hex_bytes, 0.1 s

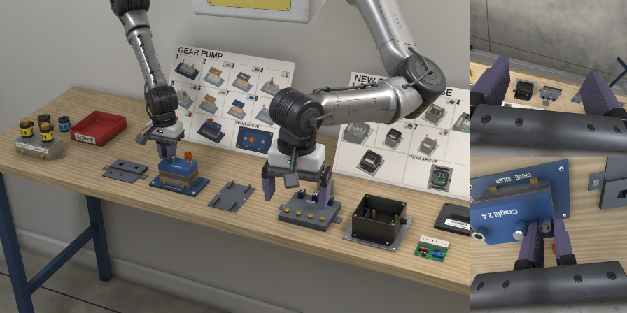R -247 1119 1932, 0 100 0, -90 0 43, 17. L 80 792 1195, 0 100 0, -94 0 34, 94. Base. Camera 1206, -2 51 86, 100 4 0

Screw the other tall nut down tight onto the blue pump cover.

8008188017FF800590D1E800800800800800800000800800800
